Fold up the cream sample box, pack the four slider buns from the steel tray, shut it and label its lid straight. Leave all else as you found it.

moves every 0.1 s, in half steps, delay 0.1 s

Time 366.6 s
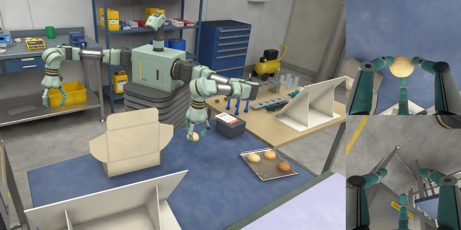C529 R348662564488598483580500441079t500452646i541524646m459524646e345617642 L527668510497600502599502512046t500531647i527485647m473484647e589623537

L368498528501486504500e400498425
L368496507501486503500e389496426
L367496482501486503500
L369498463501486503500
L370496453501486503500
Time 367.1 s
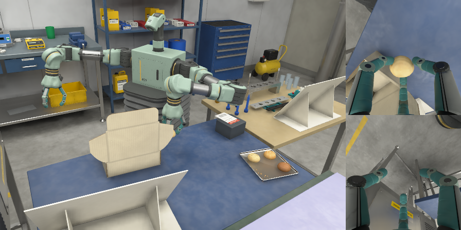C529 R348662564488598483580500441079t500452646i541524646m459524646e345617642 L500668512496600502597504522046t500531647i527485647m473484647e568622523

L369496449501486503500
L370496447501486503500
L370498447501486503500
L370498447499486502500
L372498447499486502500
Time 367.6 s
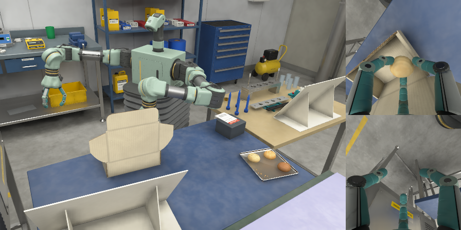C529 R348662564488598483580500441079t500452646i541524646m459524646e345617642 L473668502494600504595504532046t500531647i527485647m473484647e542621515

L372498447499486504500
L376500449499486504500
L392510456499488504500
L416526466499490502500
L448552478
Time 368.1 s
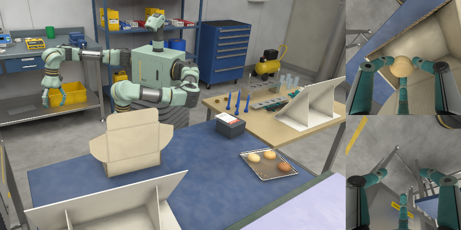C529 R348662564488598483580500441079t500452646i541524646m459524646e345617642 L448669491493600504591505540046t500531647i527485647m473484647e516621514

L476572488
L493582496
L500578500
L502570501497500501500
L503558503
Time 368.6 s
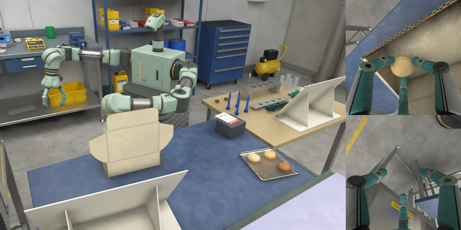C529 R348662564488598483580500441079t500452646i541524646m459524646e345617642 L443683489493600504591505542046t500531647i527485647m473484647e513630515

L503538503
hold
hold
hold
hold
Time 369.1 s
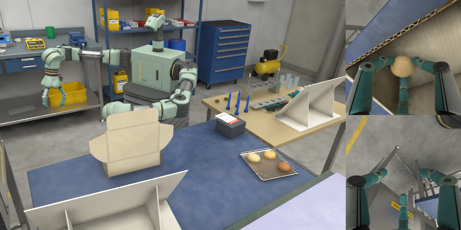C529 R348662564488598483580500441079t500452646i541524646m459524646e345617642 L443690489492600503591506542046t500531647i527485647m473484647e513634515

L502498501
hold
hold
hold
hold
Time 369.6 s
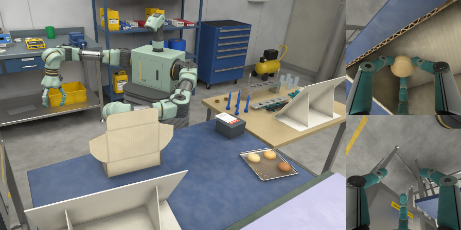C529 R348662564488598483580500441079t500452646i541524646m459524646e345617642 L443690489492600503591506542046t500531647i527485647m473484647e513634515

hold
hold
hold
hold
hold
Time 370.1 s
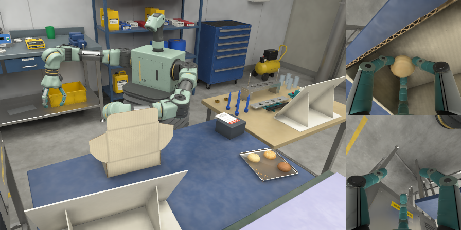C529 R348662564488598483580500441079t500452646i541524646m459524646e345617642 L443690489492600503591506542046t500531647i527485647m473484647e513634515

hold
hold
hold
hold
hold
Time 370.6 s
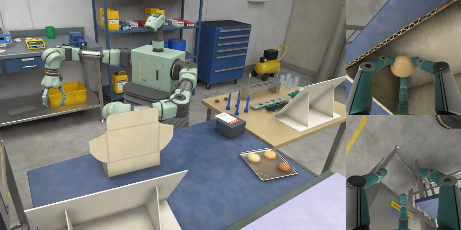C529 R348662564488598483580500441079t500452646i541524646m459524646e345617642 L443690489492600503591506542046t500531647i527485647m473484647e513634515

hold
hold
hold
hold
hold
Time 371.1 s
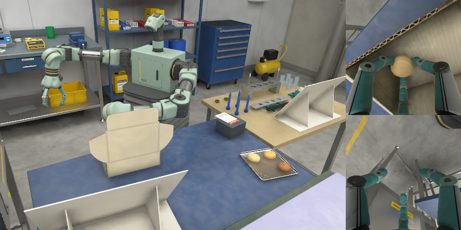C529 R348662564488598483580500441079t500452646i541524646m459524646e345617642 L443690489492600503591506542046t500531647i527485647m473484647e513634515

hold
hold
hold
hold
hold
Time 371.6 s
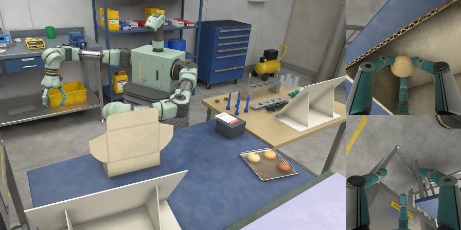C529 R348662564488598483580500441079t500452646i541524646m459524646e345617642 L443690489492600503591506542046t500531647i527485647m473484647e513634515

hold
hold
hold
hold
hold
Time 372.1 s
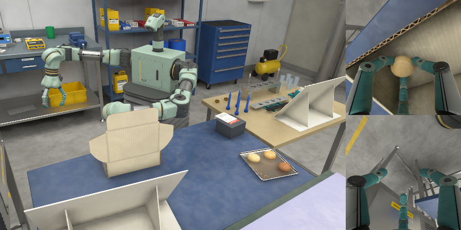C529 R348662564488598483580500441079t500452646i541524646m459524646e345617642 L443690489492600503591506542046t500531647i527485647m473484647e513634515

hold
hold
hold
hold
hold
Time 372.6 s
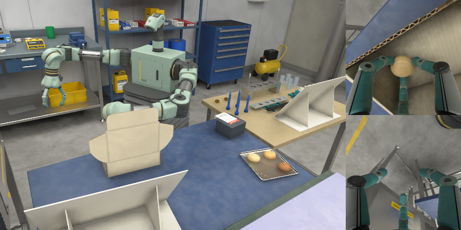C529 R348662564488598483580500441079t500452646i541524646m459524646e345617642 L443690489492600503591506542046t500531647i527485647m473484647e513634515

hold
hold
hold
hold
hold
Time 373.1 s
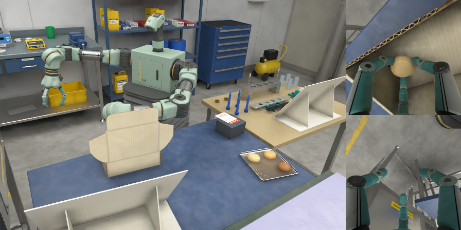C529 R348662564488598483580500441079t500452646i541524646m459524646e345617642 L443690489492600503591506542046t500531647i527485647m473484647e513634515

hold
hold
hold
hold
hold
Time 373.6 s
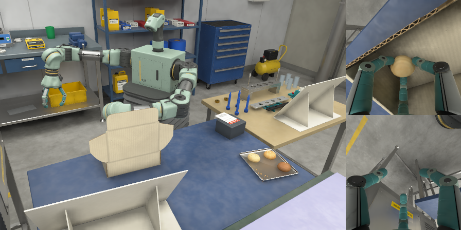C529 R348662564488598483580500441079t500452646i541524646m459524646e345617642 L443690489492600503591506542046t500531647i527485647m473484647e513634515

hold
hold
hold
hold
hold
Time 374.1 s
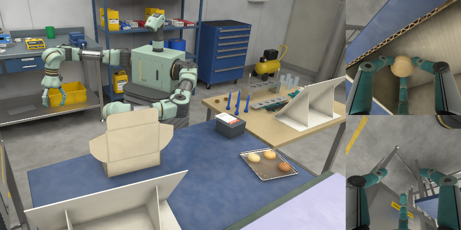C529 R348662564488598483580500441079t500452646i541524646m459524646e345617642 L443690489492600503591506542046t500531647i527485647m473484647e513634515

hold
hold
hold
hold
hold
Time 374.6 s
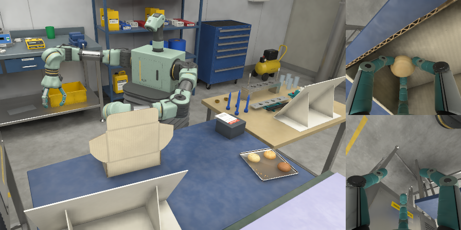C529 R348662564488598483580500441079t500452646i541524646m459524646e345617642 L443690489492600503591506542046t500531647i527485647m473484647e513634515

hold
hold
hold
hold
hold
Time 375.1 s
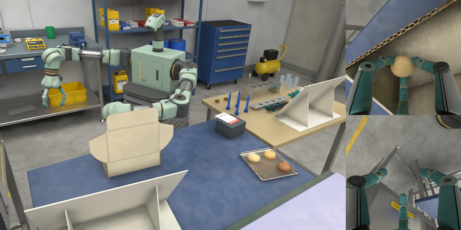C529 R348662564488598483580500441079t500452646i541524646m459524646e345617642 L443690489492600503591506542046t500531647i527485647m473484647e513634515

hold
hold
hold
hold
hold
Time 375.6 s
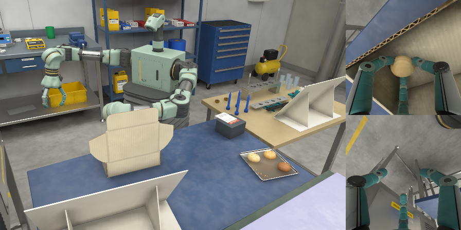C529 R348662564488598483580500441079t500452646i541524646m459524646e345617642 L443690489492600503591506542046t500531647i527485647m473484647e513634515

hold
hold
hold
hold
hold
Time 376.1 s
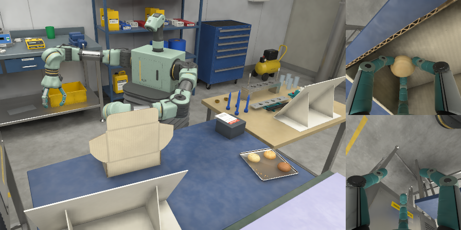C529 R348662564488598483580500441079t500452646i541524646m459524646e345617642 L443690489492600503591506542046t500531647i527485647m473484647e513634515

hold
hold
hold
hold
hold
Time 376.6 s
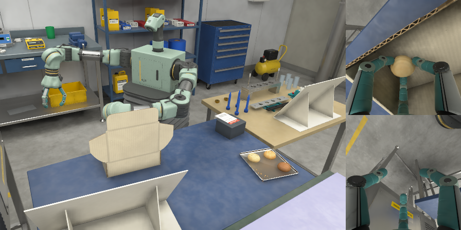C529 R348662564488598483580500441079t500452646i541524646m459524646e345617642 L443690489492600503591506542046t500531647i527485647m473484647e513634515

hold
hold
hold
hold
hold
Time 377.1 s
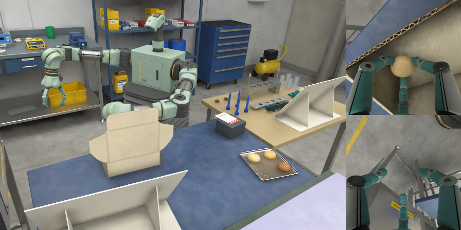C529 R348662564488598483580500441079t500452646i541524646m459524646e345617642 L443690489492600503591506542046t500531647i527485647m473484647e513634515

hold
hold
hold
hold
hold
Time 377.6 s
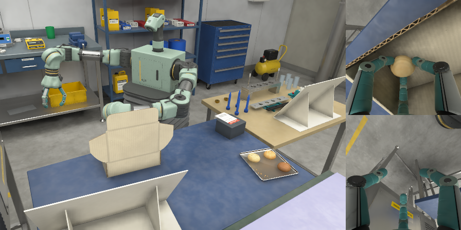C529 R348662564488598483580500441079t500452646i541524646m459524646e345617642 L443690489492600503591506542046t500531647i527485647m473484647e513634515

hold
hold
hold
Lt500508500i507495500m493496500
Lt500510500i511493500m490494500
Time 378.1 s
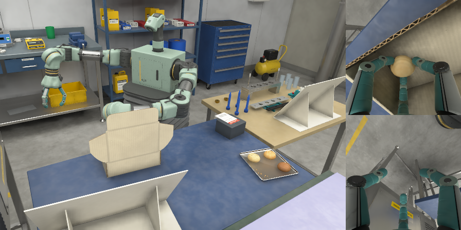C529 R348662564488598483580500441079t500452646i541524646m459524646e345617642 L443690489492600503591506542046t500531647i527485647m473484647e513634515

L504496501t500509500i509494500m489493500
Li504498500m496497500
L504494501m499500500
L501490503m502501500
L501462503
